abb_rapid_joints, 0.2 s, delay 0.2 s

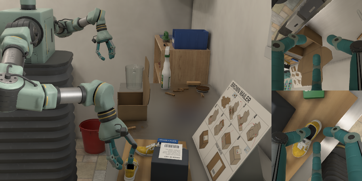R joints 6 74 -21 114 76 -87 -117, 409 -502 951, 31 -18 -93, -94 6 -32, 29, tips 0 -22 146, 20 12 147, -20 11 147. L joints 10 78 6 130 127 -109 -31, 361 368 1126, 24 -25 -94, 30 94 -17, 46, tips 0 31 147, 27 -15 146, -27 -16 147. Torso joints 498. Base. Camera 370 -1429 1487, 8 95 -30, 100 -8 2
T_ROB_R: MoveAbsJ [5.7,74.2,-20.8,113.7,75.8,-86.7,-117.1], vmax, fine, tool0;
T_ROB_R: g_MoveTo 29.1;
T_ROB_R: Set_thumb [0.0,-22.3,146.4];
T_ROB_R: Set_index [19.5,11.5,146.9];
T_ROB_R: Set_middle [-19.6,11.4,146.7];
T_ROB_L: MoveAbsJ [10.0,77.8,5.5,130.0,127.3,-108.9,-30.6], vmax, fine, tool0;
T_ROB_L: g_MoveTo 45.8;
T_ROB_L: Set_thumb [0.0,30.8,146.8];
T_ROB_L: Set_index [26.9,-15.2,146.3];
T_ROB_L: Set_middle [-26.7,-15.6,146.7];
Set_torso [498.0];
Set_base [0.0,0.0,0.0];

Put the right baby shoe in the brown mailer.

T_ROB_R: MoveAbsJ [3.4,70.1,-20.6,110.8,71.1,-84.7,-119.4], vmax, fine, tool0;
T_ROB_R: g_MoveTo 28.9;
T_ROB_R: Set_index [19.4,11.5,147.0];
T_ROB_R: Set_middle [-19.2,11.3,146.6];
T_ROB_L: MoveAbsJ [9.7,77.7,5.8,130.1,127.2,-108.9,-30.6], vmax, fine, tool0;
T_ROB_L: g_MoveTo 45.4;
T_ROB_L: Set_thumb [0.0,30.9,146.7];
T_ROB_L: Set_index [27.1,-15.1,146.2];
T_ROB_L: Set_middle [-26.4,-15.5,146.7];
Set_torso [499.0];
